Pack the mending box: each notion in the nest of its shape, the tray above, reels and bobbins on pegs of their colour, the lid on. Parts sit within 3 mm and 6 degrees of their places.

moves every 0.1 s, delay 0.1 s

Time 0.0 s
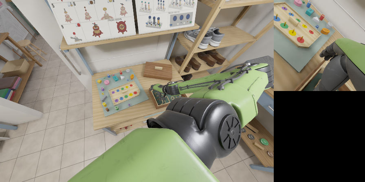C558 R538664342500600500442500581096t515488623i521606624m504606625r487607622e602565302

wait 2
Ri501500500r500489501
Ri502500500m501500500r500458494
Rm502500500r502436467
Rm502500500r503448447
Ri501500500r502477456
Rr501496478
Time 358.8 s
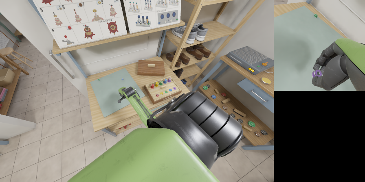C558 R468676346500600500445500583013t515533624i524561625m506561625r490542557e529635267

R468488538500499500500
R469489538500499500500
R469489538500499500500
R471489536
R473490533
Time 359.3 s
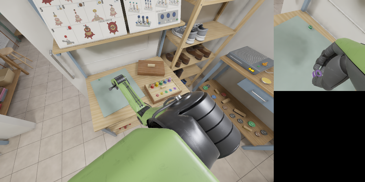C558 R452670366500600499443501582013t515533624i524561625m506561625r490542557e512629287

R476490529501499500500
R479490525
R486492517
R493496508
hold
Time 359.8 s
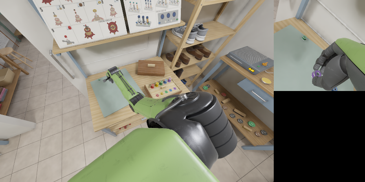C558 R442666378500600500442501582008t515536624i523559625m506560625r490542557e501619301

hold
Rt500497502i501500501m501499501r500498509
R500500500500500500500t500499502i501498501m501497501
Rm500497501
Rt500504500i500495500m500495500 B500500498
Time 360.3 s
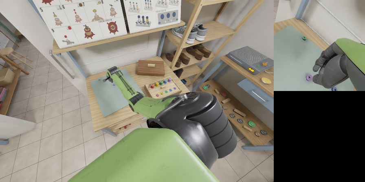C558 R441666378500600500442500582004t515538624i524557625m507556625r490540565e501618301

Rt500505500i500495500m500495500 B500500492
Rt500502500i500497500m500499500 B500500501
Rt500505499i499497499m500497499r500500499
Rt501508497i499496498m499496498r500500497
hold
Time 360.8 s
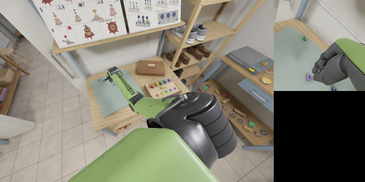C558 R441666378500600500442500582000t515542624i524552625m506552625r490540565e501618301

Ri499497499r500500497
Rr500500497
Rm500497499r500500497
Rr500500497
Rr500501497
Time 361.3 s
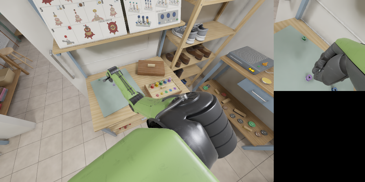C558 R441666378500600500442500582000t515543624i524552625m506551625r490540561e501618301

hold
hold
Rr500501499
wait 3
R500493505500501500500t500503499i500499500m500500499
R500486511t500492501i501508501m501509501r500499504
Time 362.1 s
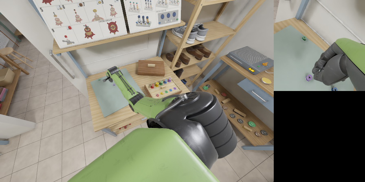C558 R441666379500600500443500582000t515543624i524552625m506551625r490542557e501618301

R500479517500502500500t500481501i501517501m500516501r500498506
R501478519500503500500t500478500i500517500m500518500r500498507
R501476519501503500500t500483500i499516500m500515500r500499505
R501479516
R501487509500501500500
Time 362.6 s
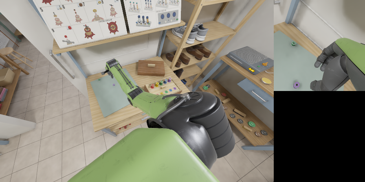C558 R442655387500600501446500584035t515522624i524571626m506571625r490540565e499613308

hold
R500500501500500500500
hold
hold
hold
R500504499e500505500
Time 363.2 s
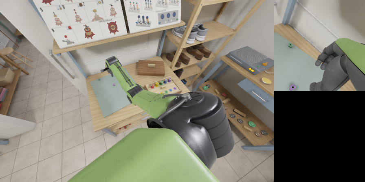C558 R442653389501600501447500585039t515519624i523574626m506574626r490540566e498611310

R500511499e500512500
R500520500e500519500
R500525500e500522500
R500527500e500522500
R500524500e500521500
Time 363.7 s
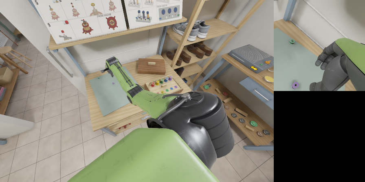C558 R442654389501600501447500585039t515519624i523574626m506574626r490540566e499610310

R500521500e500521500
R500520500e500521500
R500520500e500521500
R500521500e500521500
R500519500e500521500
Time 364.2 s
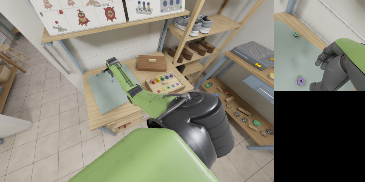C558 R442654389501600501447500585039t515519624i523574626m506574626r490540566e499610310

R500513500e500520501
hold
hold
hold
hold
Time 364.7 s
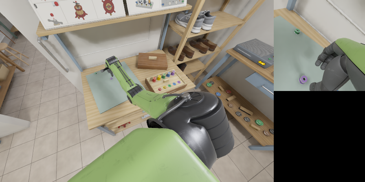C558 R442652389501600501447500585039t515519624i523574626m506574626r490540566e499611310

hold
R496509497
R493518495499499501500
R495523495
R498523498500499500500
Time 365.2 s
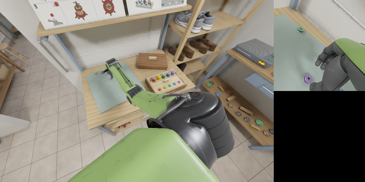C558 R440657388500600500446500584039t515519624i523574626m506574626r490540566e498611309

R500520500
R500516500
R499511500
R499508500
R500504500
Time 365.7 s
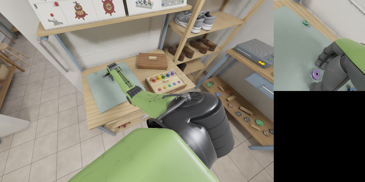C558 R440666388500600500445500584039t515519624i523574626m506574626r490540566e498611309

hold
hold
Rt500506500i500493500m500494500
hold
Rt500506500i500493500m500494500
Rt500505500i500492499m500494500
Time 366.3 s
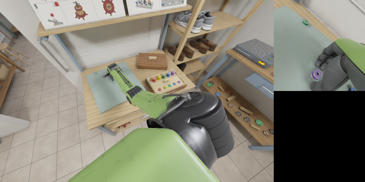C558 R440666388500600500445500584031t515523624i523570626m506569626r490540566e498611309

Rt500504500i500492499m500494500
Rt500504500m500494500
Rt500505500i500495500m500494500
Rt500505500i500496500m500494500
Rt500506500i500495500m500494500
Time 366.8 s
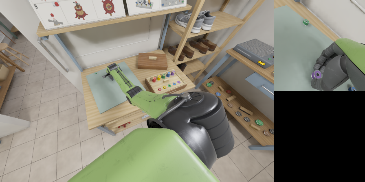C558 R440666388500600500445500584017t515528625i524561625m506561626r490540566e497611310

Rt500503499i500499500m500498499
Rt500508498i500498499m500498498r500500499
Rt500510497i499497499m500497498r500500497
hold
Ri499496499m499496499r500500497
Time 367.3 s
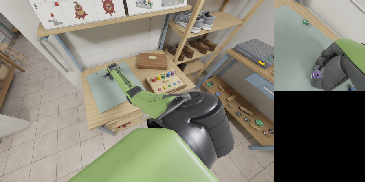C558 R440666388500600500445500584014t515530625i524559626m507558626r490540563e497611310

Rr500500497
Rt501509498
Ri499495498m500496498r500500497
R500497500
R499489500
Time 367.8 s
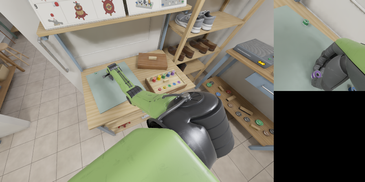C558 R440666388500600500445500584013t515530625i524559625m506558626r490540560e497611310

R499478500r500501499
R500469498
R502464493
R503462486500498500500r500501499
R503465481
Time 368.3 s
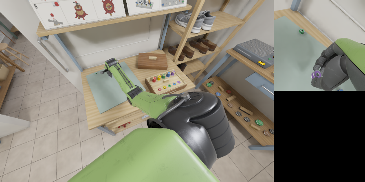C558 R441652386500600500445500584013t515530625i524559625m506557625r490541558e498612308

R503468480500498500500
R503477485499498500500
R501489493
hold
hold
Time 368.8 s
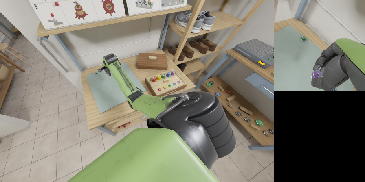C558 R442641379500600500443500582013t515530625i524559625m506557625r490542557e499615305

hold
R500500500500500500500
hold
B500500495
B500500485
